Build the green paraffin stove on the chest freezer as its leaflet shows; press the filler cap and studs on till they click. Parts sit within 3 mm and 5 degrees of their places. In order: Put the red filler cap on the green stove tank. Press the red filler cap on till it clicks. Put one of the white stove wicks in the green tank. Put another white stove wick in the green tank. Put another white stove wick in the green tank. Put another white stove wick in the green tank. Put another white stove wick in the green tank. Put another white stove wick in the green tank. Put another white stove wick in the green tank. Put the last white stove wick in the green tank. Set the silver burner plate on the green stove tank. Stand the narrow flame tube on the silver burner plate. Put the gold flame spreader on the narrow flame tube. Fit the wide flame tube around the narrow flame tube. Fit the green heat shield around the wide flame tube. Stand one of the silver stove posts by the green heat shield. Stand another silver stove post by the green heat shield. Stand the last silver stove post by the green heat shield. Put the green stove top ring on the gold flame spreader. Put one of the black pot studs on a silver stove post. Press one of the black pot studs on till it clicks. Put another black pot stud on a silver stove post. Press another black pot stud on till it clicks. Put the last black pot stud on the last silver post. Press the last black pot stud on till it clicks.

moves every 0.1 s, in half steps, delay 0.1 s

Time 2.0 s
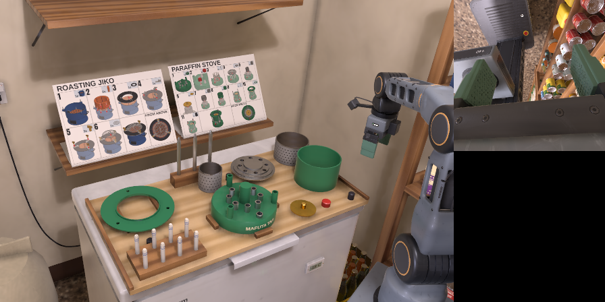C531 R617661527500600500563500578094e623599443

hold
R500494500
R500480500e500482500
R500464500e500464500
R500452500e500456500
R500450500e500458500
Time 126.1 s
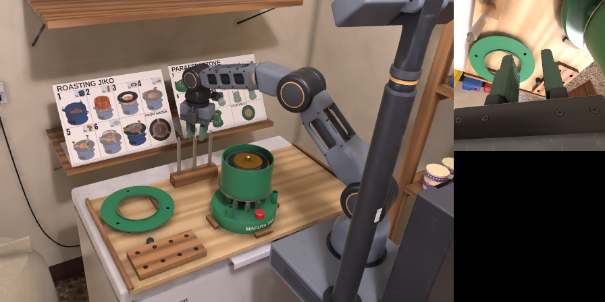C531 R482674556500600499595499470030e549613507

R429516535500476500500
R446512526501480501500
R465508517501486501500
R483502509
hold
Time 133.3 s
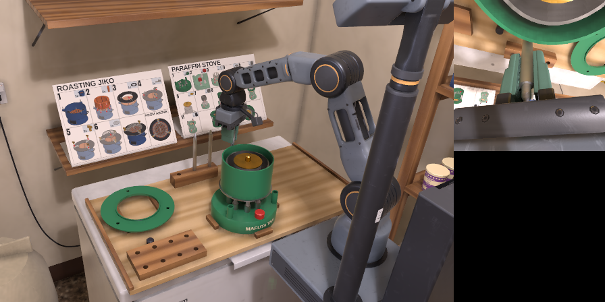C531 R511674551498600501448500415013e570594497

R500560500
R501564499
R500564500
R495504506
hold
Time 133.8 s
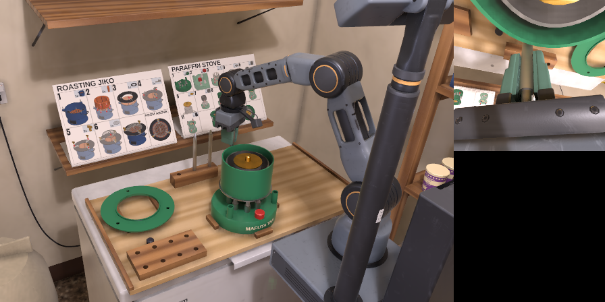C531 R511674551499600500448499415012e569595497

hold
hold
hold
R500502500
hold
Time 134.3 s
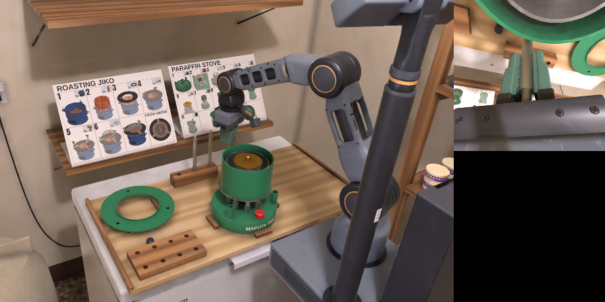C531 R511674552498600501448500415012e569595497

R500500500
R500492500
R500484500
R500486500
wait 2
R504506496
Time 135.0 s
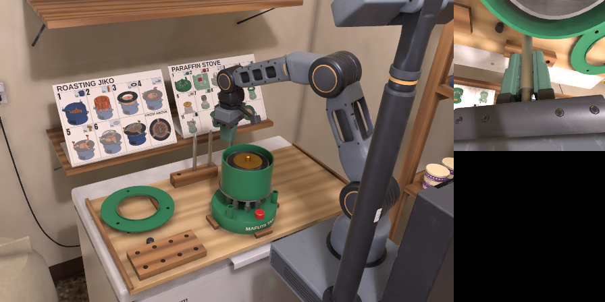C531 R510672552498600500448499415012e570594497

R507512493
R504518496500498503500
R501526499
R501534501500500500500
R500552500
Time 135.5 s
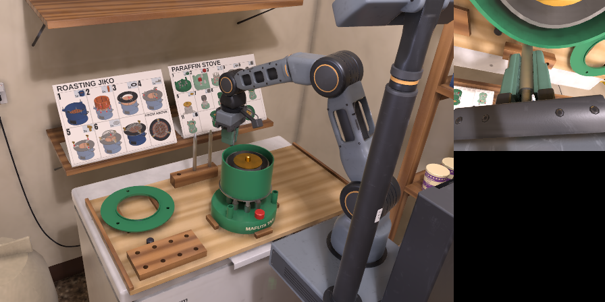C531 R511674551497600500448499414012e570594497

R500566500
R500578500
R495504506
hold
hold
